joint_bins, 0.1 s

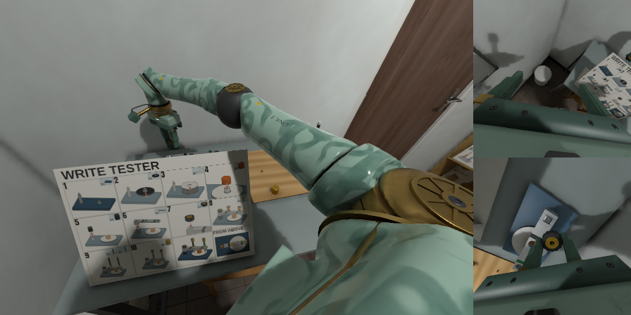R joints 101 13 -99 34 -116 109 -120, 649 -211 155, 1 0 -100, 97 26 1, 37. L joints 67 119 -17 130 -87 86 0, 320 391 409, 68 -9 -73, -8 -100 5, 110. Torso joints 356. Base. Head -43 41. Camera 122 -57 501, 56 -52 -65, -68 -73 0

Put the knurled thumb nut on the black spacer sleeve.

128 128 128 127 128 128 127 63 128 128 128 128 128 128 128 255 128 128 128 128 128 128
